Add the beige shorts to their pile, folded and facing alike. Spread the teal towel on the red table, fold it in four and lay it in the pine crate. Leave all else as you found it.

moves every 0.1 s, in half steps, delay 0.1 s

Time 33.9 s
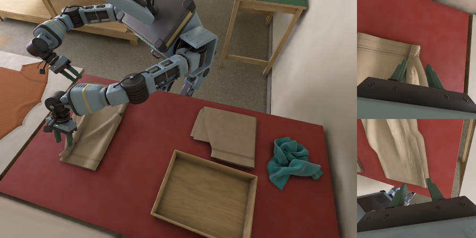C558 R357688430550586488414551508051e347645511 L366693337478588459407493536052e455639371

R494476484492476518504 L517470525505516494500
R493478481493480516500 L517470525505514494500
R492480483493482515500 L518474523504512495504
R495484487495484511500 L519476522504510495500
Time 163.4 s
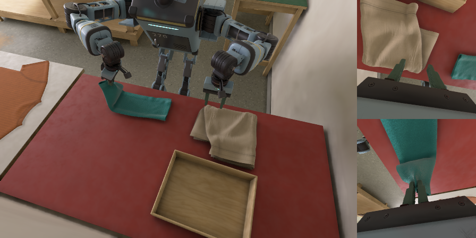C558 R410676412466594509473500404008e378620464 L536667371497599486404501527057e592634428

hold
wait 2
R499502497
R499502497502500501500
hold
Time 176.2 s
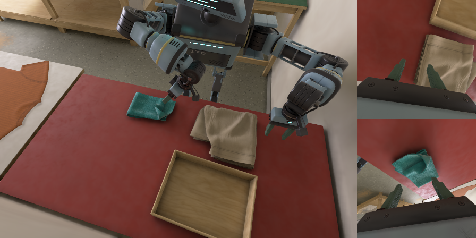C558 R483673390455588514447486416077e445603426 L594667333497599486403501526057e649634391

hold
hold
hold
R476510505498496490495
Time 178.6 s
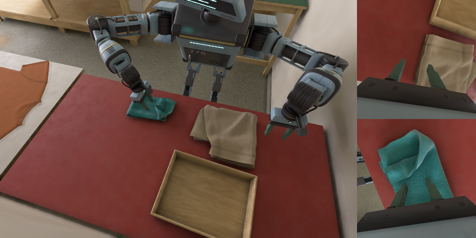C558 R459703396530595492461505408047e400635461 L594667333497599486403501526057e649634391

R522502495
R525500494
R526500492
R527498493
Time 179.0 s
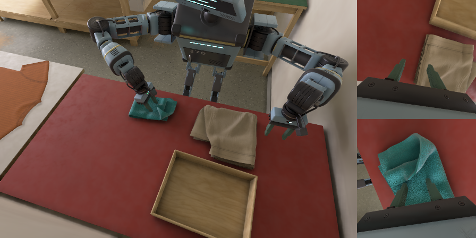C558 R464704394529595492461505408047e402635457 L594667333497599486403501526057e649634391

R526494492
R527492493
R527490493
R528490491
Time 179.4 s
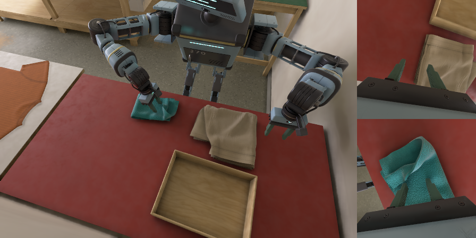C558 R470703393529595492461505408047e404634453 L594667333497599486403501526057e649634391

R528490491e515490476
R530492492e514486478
R533494491
R533496491
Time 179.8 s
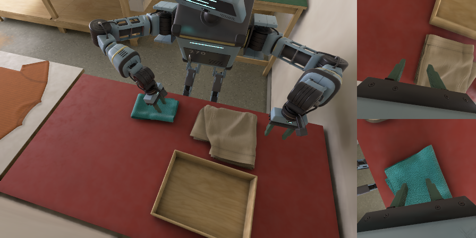C558 R476701391529595492461505408047e407631448 L594667333497599486403501526057e649634391

R530494492500500500503
R522490495502504501500
R512482497503510503500
R507470499506514505500
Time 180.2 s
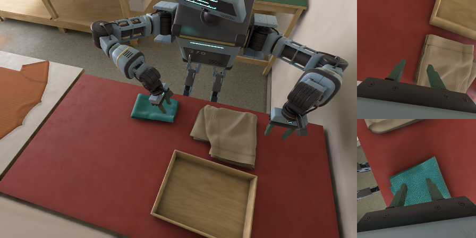C558 R482699389529596493459505409050e410630444 L594667333497599486403501526057e649634391

R505460498507516508503
R503456497507518508500e518464490
R503458499507520508500e516462494
R499466502506522507500
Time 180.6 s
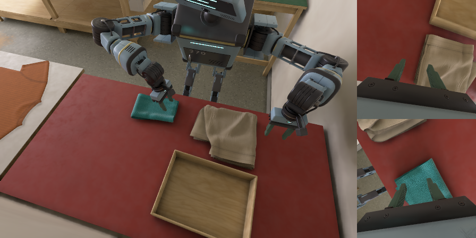C558 R483690389522597494447507415053e414623442 L594667333497599486403501526057e649634391

R496476500504524506504
R490482502503526503500
R487482505501528503500
R480482506501530503500
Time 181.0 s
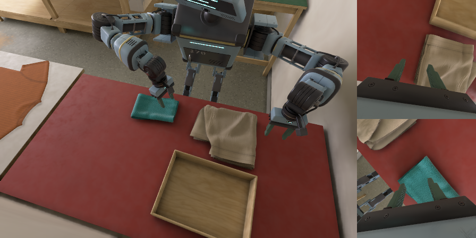C558 R481685389518598493432507427057e414619443 L594667333497599486403501526057e649634391

R473484506500528504503
R468486508500528504500
R465488510501528503500e488488527
R458490510501528503500
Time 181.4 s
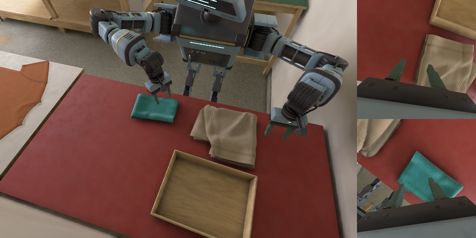C558 R476682391513599490418505443060e411617448 L594667333497599486403501526057e649634391

R456492511502528505504
R452494514502528505500e477510531
R452496514501526503500e474520532
R468500508500516500500
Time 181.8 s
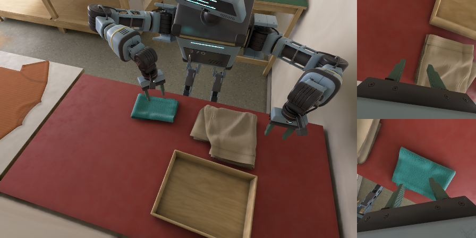C558 R466680394508599489408503462064e407618455 L594667333497599486403501526057e649634391

R490500502500506500500
hold
R503500499
R498502499 L498500499
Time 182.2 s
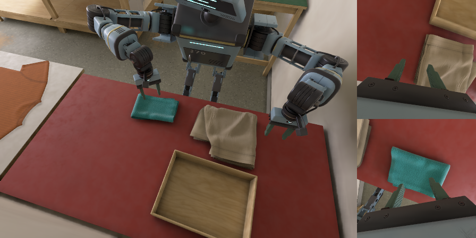C558 R463680394507599488406503466064e406619456 L594667333497599486403501526057e649634391

R488508501499506502500 L491500491497500501500
R479514504497514501500 L481500483495500502500
R472520505493520501500 L472500474495500502500
R467524505493524501500 L467500472493502501500
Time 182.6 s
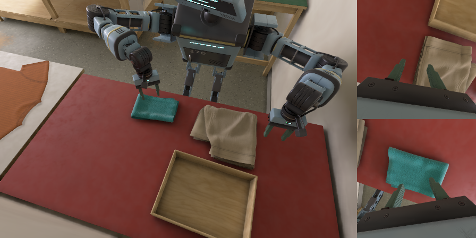C558 R460682394506599486404502473064e404621459 L591667330496599483403500526057e646634389

R466526507493528501500 L463500466492502503500
R469526506493530501503 L460500462489500504500
R472526505490532502500 L457500459489500504500
R474528504490530502500 L457500459489500504500
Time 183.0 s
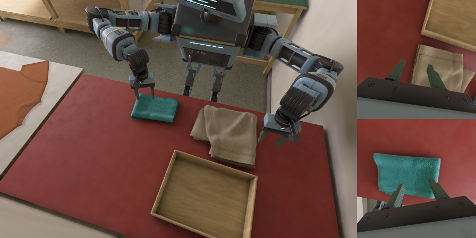C558 R453688396501598480400500494067e401624464 L583667323494597477404500526057e639634385

R481528503493524501500 L456500456489502504500
R488526501496516500500 L456500456488500503500e462494483
R491522500498512499500 L456502456488500503500e465494486
R491520500500510500500 L459500460485500504500
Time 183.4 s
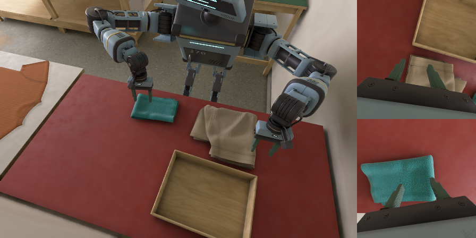C558 R450693396497597475400499510067e400627465 L574667313491595470404500527057e630634381

R494518499500508500500e502500496 L462500463488500503500
R496516500497508501500 L465500465489500504500
R498514499497506501500 L472500470492500503500
R499512502500506500500 L478500475493500501500
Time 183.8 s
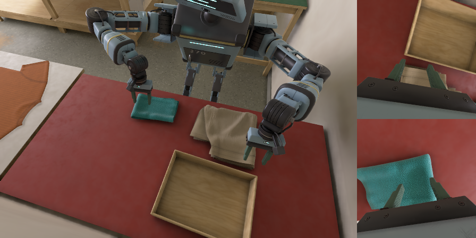C558 R448697396495597475401499516067e400628465 L566667305489592462404500527057e624634378

L487500485
L495500496497500501500
hold
hold
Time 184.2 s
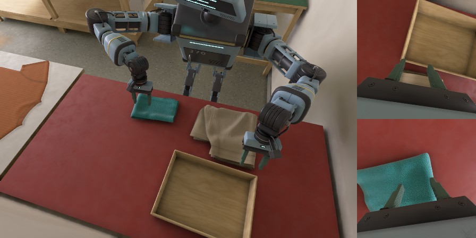C558 R448698396495597475402499518067e400628465 L564667302489591459404500527057e622634378

hold
hold
R501510498
R500520496
R500526496
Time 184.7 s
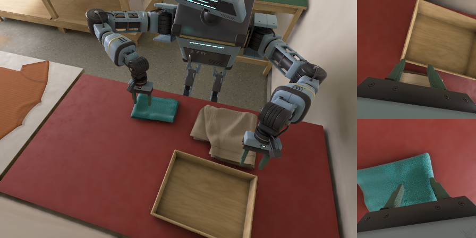C558 R448700396495597475402499518067e400629464 L564667303489591459404500527057e622634378

R502524496499500497500
R502514496
R500506500500500500500
hold
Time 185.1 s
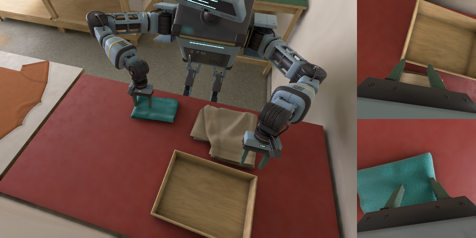C558 R449703395495597474402500518067e400630463 L564667303489591459404500527057e622634378

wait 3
R500502500
R500504500
R498506499
R498506499
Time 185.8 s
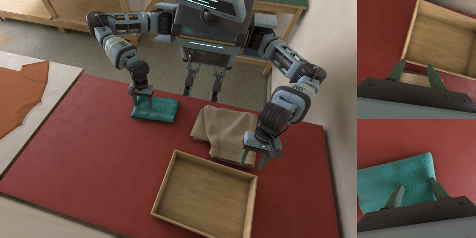C558 R449704395495597474402500518067e400630463 L564667302489591459404500527057e622634378

R500506500
R500506500
hold
R500504500
